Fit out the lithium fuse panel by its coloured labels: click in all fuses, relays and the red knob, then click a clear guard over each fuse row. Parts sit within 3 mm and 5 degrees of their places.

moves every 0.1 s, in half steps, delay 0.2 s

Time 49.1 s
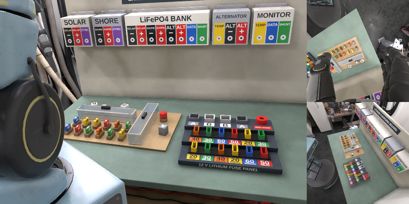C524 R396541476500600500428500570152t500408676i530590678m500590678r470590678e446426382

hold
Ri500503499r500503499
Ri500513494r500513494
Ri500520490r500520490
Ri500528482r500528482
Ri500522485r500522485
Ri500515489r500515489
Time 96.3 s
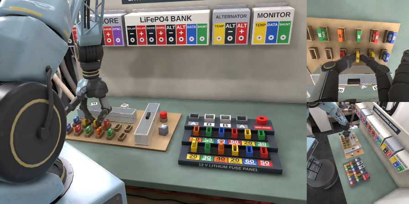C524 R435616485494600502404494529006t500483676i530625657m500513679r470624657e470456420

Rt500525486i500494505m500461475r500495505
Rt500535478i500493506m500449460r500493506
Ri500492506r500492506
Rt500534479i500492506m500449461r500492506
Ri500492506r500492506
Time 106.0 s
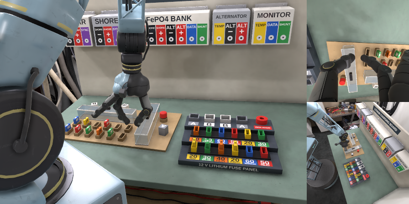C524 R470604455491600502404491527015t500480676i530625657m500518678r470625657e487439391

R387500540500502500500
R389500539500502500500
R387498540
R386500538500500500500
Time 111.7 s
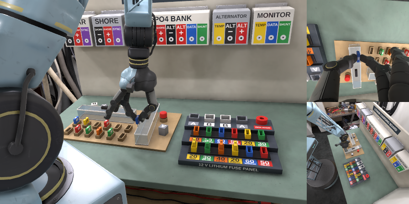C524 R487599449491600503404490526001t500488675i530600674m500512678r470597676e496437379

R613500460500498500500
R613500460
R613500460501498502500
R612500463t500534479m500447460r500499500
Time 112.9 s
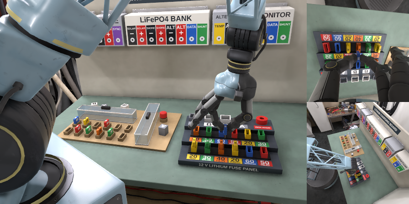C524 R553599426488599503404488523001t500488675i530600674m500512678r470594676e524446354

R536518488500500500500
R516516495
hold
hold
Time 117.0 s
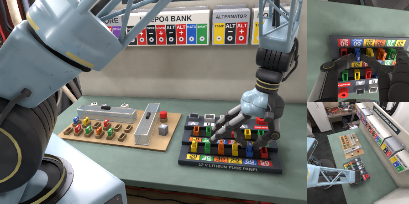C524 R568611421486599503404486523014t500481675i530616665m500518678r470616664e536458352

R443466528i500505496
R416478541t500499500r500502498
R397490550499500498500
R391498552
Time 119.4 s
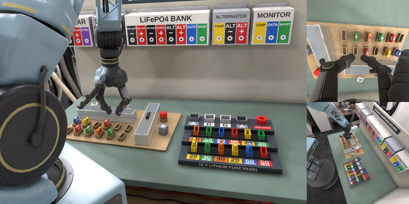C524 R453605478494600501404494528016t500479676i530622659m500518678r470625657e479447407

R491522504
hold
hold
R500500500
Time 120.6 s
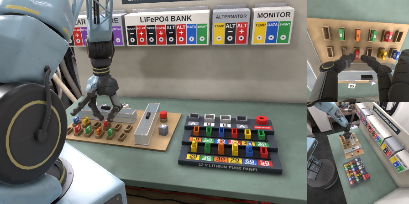C524 R446614482494600502404494529016t500479676i530622659m500518678r470625657e474453415

hold
R500502500
hold
Rt500503500i500502498m500497500
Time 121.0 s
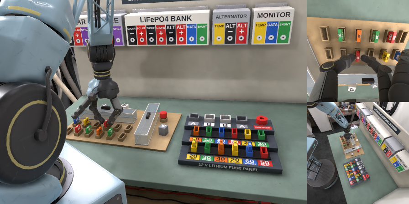C524 R446617482494600502404494529016t500479676i530622659m500518678r470625657e474454417

Rt500504500m500496500
Rt500504500
Rt500504500i500503497m500496500
Rt500504500m500496500
Rt500504500m500496500
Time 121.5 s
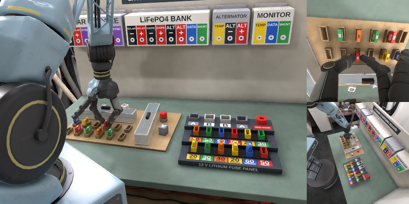C524 R446617482494600502404494529010t500482676i530621660m500515678r470625657e474454417

Rt500506498i500503497m500490496r500499501
Rt500519490i500500499m500470483r500494505
Rt500531481i500497503m500453467r500493506
Rt500534478i500494505m500450462r500492506
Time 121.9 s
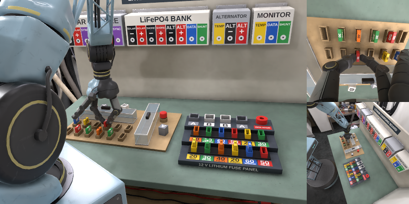C524 R446617482494600502404494529004t500485676i530620661m500512677r470623658e474454417

Rt500534479i500494505m500450463r500492506
Rt500533480i500493505r500492506
Ri500494504r500492505
Ri500496503r500492505
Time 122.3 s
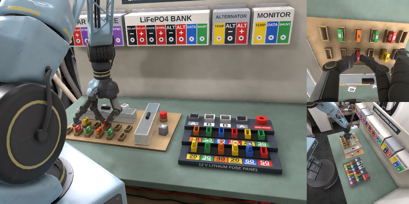C524 R446617482494600502404494529001t500487674i530614666m500512677r470615665e474454417

R500494500i500495503r500492505
R500482500r500492505
R503464498i500498501r500492505
R508446497i500497501r500492504
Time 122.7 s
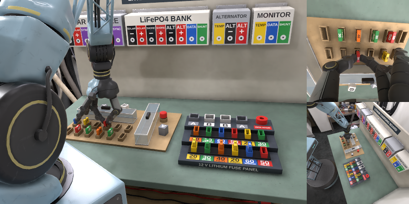C524 R446616482494600502404494529001t500487674i530607671m500512677r470605671e474454417

R526438488i500496502
R554436475
R583450460i500495503r500497501
R599466452500500503500
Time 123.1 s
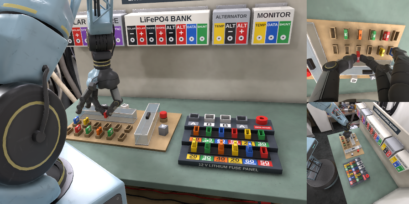C524 R451604479495600502404494529001t500487674i530603673m500512677r470597675e477446407

R607484449
R611494448500498503500
R611498448
R609500448500498503500
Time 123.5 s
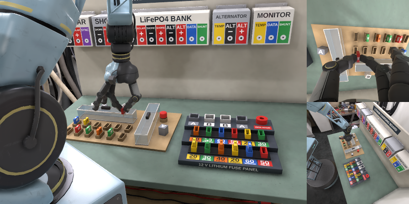C524 R469599470493600502404493528001t500487674i530599675m500512677r470595676e485442397

R609500448
R609500448
R609500448500498500500
R609500448
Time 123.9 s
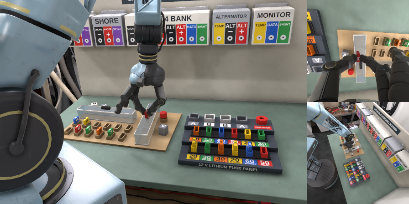C524 R492599460492600502404491527001t500487674i530599675m500512677r470595676e497441386

R610500447501498502500
R609500448
R609500448
R609500448498500501500e540510457
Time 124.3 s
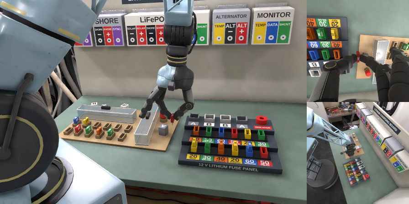C524 R514599449490599503404490526001t500487674i530599675m500512677r470595676e507442375

R609500448498498501500
R609502448
R610502450500498500500
R610500450
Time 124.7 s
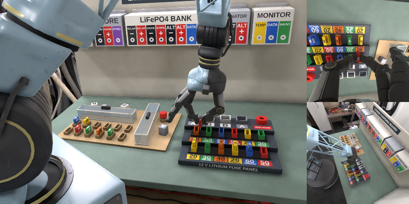C524 R536599438489599503404489525001t500487674i530599675m500512677r470594676e516444365

R609500448501498502500
R609500448
R601502451
R584508459500500500500
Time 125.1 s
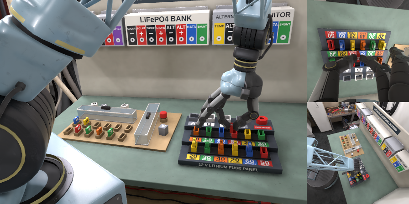C524 R558599428488599503404488523001t500487674i530599675m500512677r470594676e525448356

R560514473
R535520483
R515516494
hold
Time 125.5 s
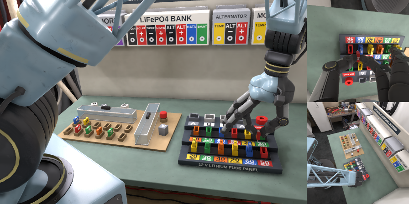C524 R573601420487599503404487523001t500487674i530599675m500512677r470594676e533454349

hold
R500500500
hold
Rt500532481m500449462
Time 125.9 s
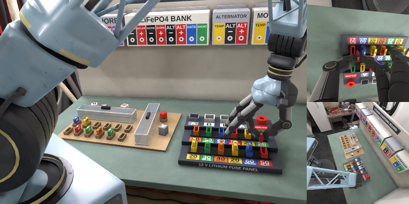C524 R575603419488599503404487523001t500487674i530599675m500512677r470594676e534455349

R509506498500498500500
R519512498
R520518497
R512518499
R503518500
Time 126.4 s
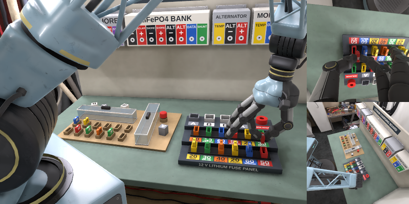C524 R576604419488599503403487522001t500487674i530599675m500512677r470594676e536457349

R500520500
R500520500
R500520500
R500522500
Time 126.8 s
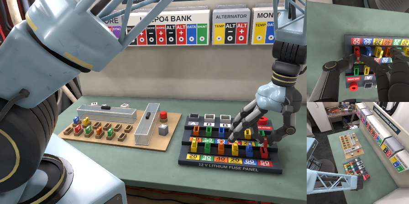C524 R578608419487599503403487522001t500487674i530599675m500512677r470594676e538459350

R500526500
R500530500
R500534500
R500528500t500533480m500450463
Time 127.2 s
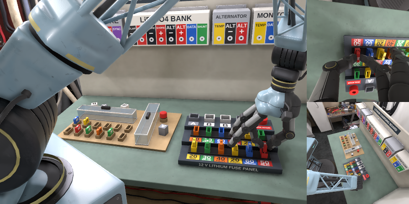C524 R578612419488599503403487522001t500487674i530599675m500512677r470594676e540462351

hold
R498514501
R498502501
R498498501
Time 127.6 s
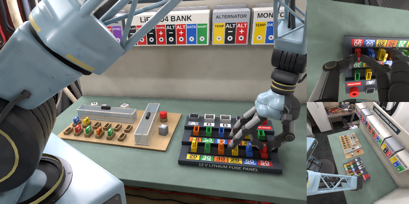C524 R578613419488599503403487522001t500489673i530599675m500513676r470594676e540462351

R498496501
hold
hold
Rt500517492m500471486
Rt500501500m500499500
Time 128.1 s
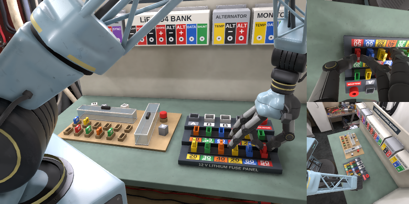C524 R578612419488599503403487522001t500488674i530599675m500512676r470594676e540462351

Rt500499500m500500501
R500498500m500500499
Rt500500499m500500499
Rt500500499m500500499
Rt500499499m500501499
hold
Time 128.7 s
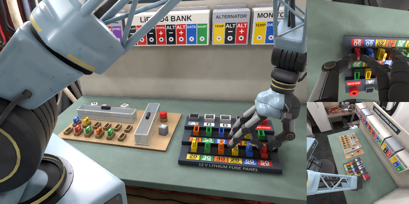C524 R578612419488599503403487522007t500485674i530599675m500515677r470594676e540462351

Rm500500499
hold
R500492500
R500480500
R488468504
R470462510i500505497m500500501r500506497
R443464521t500498501i500514491m500502501r500517491
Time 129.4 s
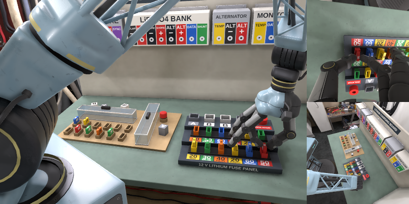C524 R578610419488599503403487522008t500484674i530599675m500516676r470594676e539461351

R415476529t500496502i500515490r500520489
R397490536499502498500i500516489m500502501r500519488
R388498537i500514490r500514489
R386498538t500498501i500511492r500510492
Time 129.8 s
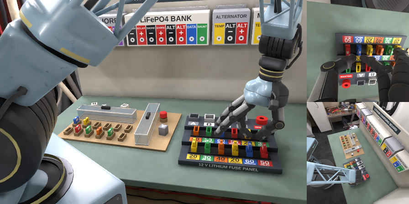C524 R568604423488599503403488523010t500483674i530609669m500517677r470608669e532454352

R388500537500502500500r500507494
R389500539i500502498m500501500
R388500537500502500500i500501499
R388498537i500502498r500501499
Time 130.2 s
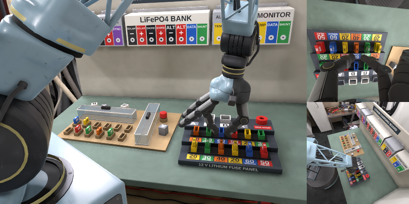C524 R545604431489599503404489524014t500480676i530623658m500518678r470623659e523447360

R388498537499500498500i500503497
R389500539499500498500
R389500539
R389500539500502500500i500504496
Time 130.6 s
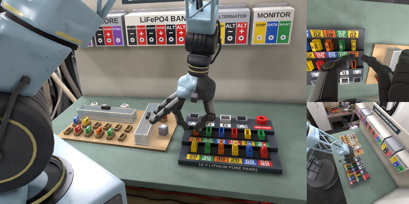C524 R522603438490600502404490525015t500480676i530622659m500519678r470624657e513443369

R388500537500502500500
R388500537500502500500
R389498539
R389498536500502500500
